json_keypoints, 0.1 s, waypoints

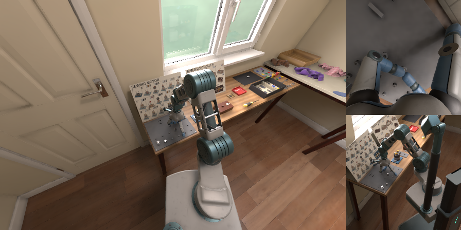R 554 128 746, 0 0 -100, 39 -92 0, 0, tips 0 -9 127, 121 0 140, 0 10 127, -122 0 140. Base. Head -1 50. Camera 17 162 1497, 64 -1 -77, -1 -100 0
{"arm": {"points": [553.6, 127.8, 865.6, 549.7, 137.0, 745.6, 557.6, 118.6, 745.6], "thumb": [0.0, -9.1, 126.6], "index": [121.4, 0.0, 140.5], "middle": [0.0, 9.5, 126.9], "ring": [-122.3, 0.0, 139.7]}, "base": [0.0, 0.0, 0.000], "head": [-0.011, 0.874]}

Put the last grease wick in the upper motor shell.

{"arm": {"points": [553.8, 127.9, 879.5, 549.7, 137.1, 759.5, 557.6, 118.7, 759.5], "thumb": [0.0, -7.7, 125.3], "index": [115.4, 0.0, 145.5], "middle": [0.0, 7.1, 124.6], "ring": [-117.3, 0.0, 143.7]}, "base": [0.6, 0.0, 0.000], "head": [-0.004, 0.876]}
